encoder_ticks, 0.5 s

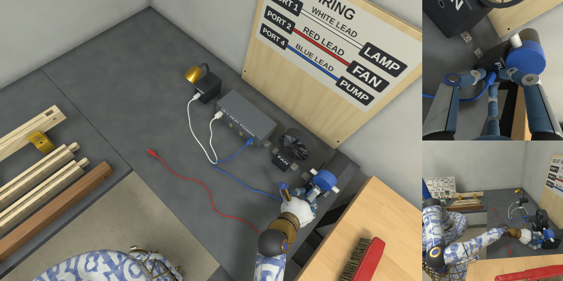R joints 70 104 87 101 -152 41 116, 724 -163 55, 90 -2 -44, 20 -88 43, 28, tips 0 -23 146, 19 11 146, -19 12 146. Torso joints 542. Base. Camera 340 -65 826, 34 29 -90, 71 -70 4
2849,3236,3038,3196,320,2509,3369,28,0,-23,146,19,11,146,-19,12,146,542,0,0,2048

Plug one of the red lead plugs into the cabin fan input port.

2901,3223,3047,3379,257,2732,3509,30,0,-23,146,21,12,147,-20,12,146,542,0,0,2048
